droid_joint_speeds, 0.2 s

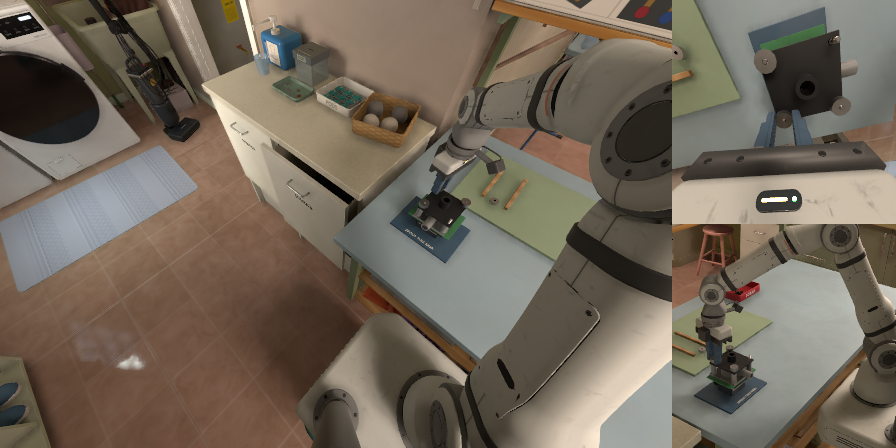R joints -35 23 103 0 55 135, 480 291 127, 0 0 -100, -98 18 0, 22. Torso joints 489. Base. Camera -28 197 626, 38 37 -85, 69 -72 0

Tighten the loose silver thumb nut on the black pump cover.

[0.00, -0.05, -0.02, 0.00, 0.05, -0.22, 0.85, 0.000, 0.000, 0.000, 0.00]
